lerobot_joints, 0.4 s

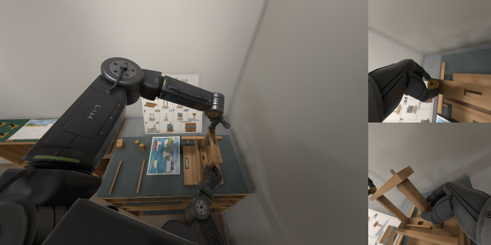R joints -17 2 -44 107 102 62 -13, 407 -25 154, 90 36 -23, 32 -93 -20, 15, tips 13 23 104, 19 50 106, 3 51 105, -11 50 102, -23 46 92. L joints 102 15 -117 90 72 -55 55, 559 4 263, -7 22 -97, -88 44 16, 11, tips 14 -23 104, 13 -56 106, 6 -37 56, -8 -34 50, -18 -33 45. Torso joints 853. Base. Head 17 46. Camera 130 23 724, 66 20 -72, 29 -96 0
{"right_j1.pos": -17.3, "right_j2.pos": 1.7, "right_j3.pos": -44.0, "right_j4.pos": 107.5, "right_j5.pos": 101.7, "right_j6.pos": 61.5, "right_j7.pos": -12.9, "right_grip.pos": 18, "right_thumb_x.pos": 12.6, "right_thumb_y.pos": 22.9, "right_thumb_z.pos": 104.4, "right_index_x.pos": 18.8, "right_index_y.pos": 50.0, "right_index_z.pos": 105.7, "right_middle_x.pos": 2.9, "right_middle_y.pos": 50.6, "right_middle_z.pos": 105.4, "right_ring_x.pos": -11.4, "right_ring_y.pos": 50.4, "right_ring_z.pos": 102.1, "right_little_x.pos": -22.8, "right_little_y.pos": 46.4, "right_little_z.pos": 92.0, "left_j1.pos": 102.1, "left_j2.pos": 14.7, "left_j3.pos": -117.0, "left_j4.pos": 89.9, "left_j5.pos": 72.3, "left_j6.pos": -54.7, "left_j7.pos": 54.6, "left_grip.pos": 13, "left_thumb_x.pos": 14.1, "left_thumb_y.pos": -23.5, "left_thumb_z.pos": 104.4, "left_index_x.pos": 12.6, "left_index_y.pos": -56.4, "left_index_z.pos": 105.7, "left_middle_x.pos": 5.7, "left_middle_y.pos": -36.8, "left_middle_z.pos": 55.9, "left_ring_x.pos": -8.2, "left_ring_y.pos": -33.9, "left_ring_z.pos": 50.3, "left_little_x.pos": -17.5, "left_little_y.pos": -32.9, "left_little_z.pos": 45.5, "t1.pos": 852.6, "forward.pos": 0.0, "left.pos": 0.0, "turn_left.pos": 0.0, "pan.pos": 16.6, "tilt.pos": 46.2}

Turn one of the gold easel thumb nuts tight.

{"right_j1.pos": -17.3, "right_j2.pos": 1.7, "right_j3.pos": -44.0, "right_j4.pos": 107.6, "right_j5.pos": 101.7, "right_j6.pos": 61.5, "right_j7.pos": -12.9, "right_grip.pos": 1, "right_thumb_x.pos": 13.6, "right_thumb_y.pos": 45.0, "right_thumb_z.pos": 96.5, "right_index_x.pos": 17.4, "right_index_y.pos": 37.2, "right_index_z.pos": 100.7, "right_middle_x.pos": 3.3, "right_middle_y.pos": 45.0, "right_middle_z.pos": 103.2, "right_ring_x.pos": -10.4, "right_ring_y.pos": 45.4, "right_ring_z.pos": 100.1, "right_little_x.pos": -22.8, "right_little_y.pos": 46.8, "right_little_z.pos": 92.0, "left_j1.pos": 94.6, "left_j2.pos": 19.2, "left_j3.pos": -107.2, "left_j4.pos": 80.0, "left_j5.pos": 97.8, "left_j6.pos": -51.1, "left_j7.pos": -5.6, "left_grip.pos": 0, "left_thumb_x.pos": 13.5, "left_thumb_y.pos": -40.8, "left_thumb_z.pos": 98.3, "left_index_x.pos": 15.3, "left_index_y.pos": -37.3, "left_index_z.pos": 98.6, "left_middle_x.pos": 5.7, "left_middle_y.pos": -37.8, "left_middle_z.pos": 52.4, "left_ring_x.pos": -8.2, "left_ring_y.pos": -34.8, "left_ring_z.pos": 47.7, "left_little_x.pos": -17.6, "left_little_y.pos": -33.9, "left_little_z.pos": 44.0, "t1.pos": 852.6, "forward.pos": 0.0, "left.pos": 0.0, "turn_left.pos": 0.0, "pan.pos": 16.6, "tilt.pos": 46.2}
